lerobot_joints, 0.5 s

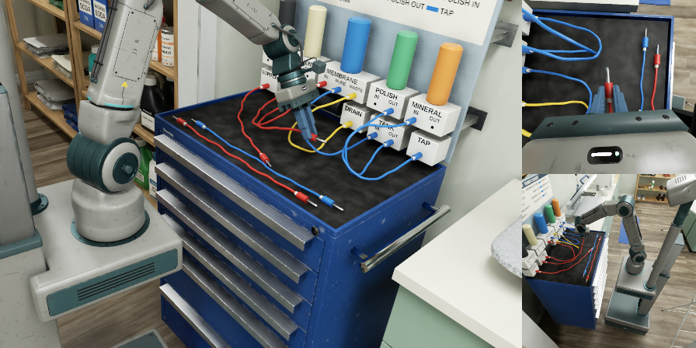R joints -22 15 -24 111 -30 50 91, 531 -92 94, 14 -48 -87, -96 -29 0, 14. Torso joints 508. Base. Camera -207 -839 588, 54 67 -51, 81 -58 8
{"j1.pos": -22.1, "j2.pos": 15.4, "j3.pos": -23.7, "j4.pos": 110.6, "j5.pos": -29.7, "j6.pos": 50.1, "j7.pos": 91.4, "grip.pos": 13, "t1.pos": 507.8, "forward.pos": 0.0, "left.pos": 0.0, "turn_left.pos": 0.0}

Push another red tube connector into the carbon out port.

{"j1.pos": -29.8, "j2.pos": 5.3, "j3.pos": -16.2, "j4.pos": 112.5, "j5.pos": -32.0, "j6.pos": 53.5, "j7.pos": 82.1, "grip.pos": 0, "t1.pos": 507.8, "forward.pos": 0.1, "left.pos": 0.0, "turn_left.pos": 0.0}
